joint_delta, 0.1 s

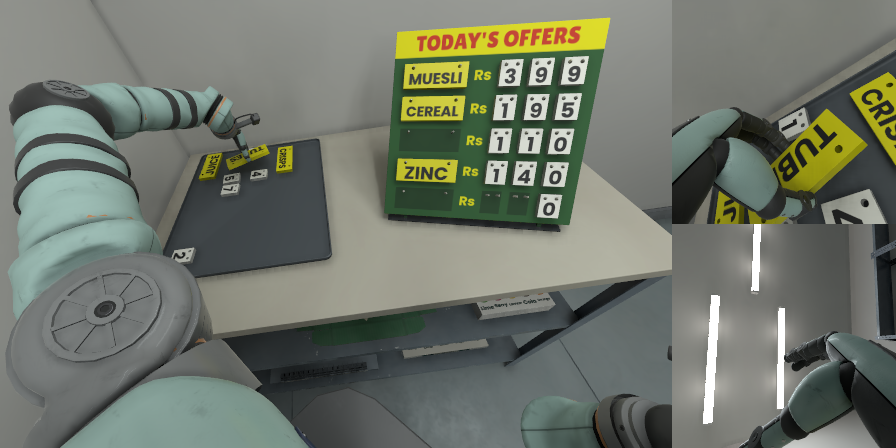R joints 10 11 -36 132 -134 -68 -128, 289 -112 315, 15 44 89, 5 -90 44, 81, tips 13 -10 103, 18 89 104, 3 90 105. L joints 89 99 -113 69 -103 45 -129, 464 706 58, 5 -8 -100, -46 -88 5, 43, tips 13 -11 104, 18 -67 105, 3 -67 105. Torso joints 213. Base. Head 39 42. Camera 141 55 482, 46 47 -76, 62 -78 -10

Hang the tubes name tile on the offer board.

Rt500500500i500500500m500500500 L554524514586409619651485t501480497i500514498m500508498 B500500500
